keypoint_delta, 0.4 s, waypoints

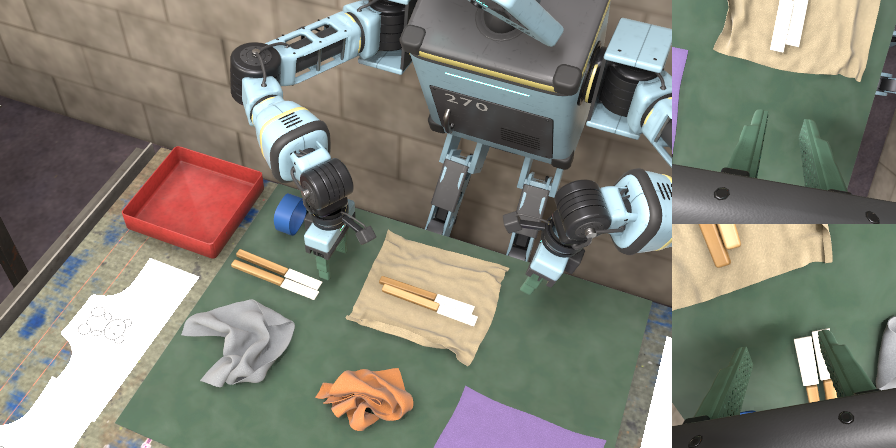R -46 1222 974, 2 100 1, -45 1 -89, 60. L 297 1142 860, -21 97 12, 44 -2 90, 30. Base. Camera 2158, -3 75 66, 100 3 0

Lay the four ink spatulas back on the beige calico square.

R364518536501501500500501500 L500500500 B500500500
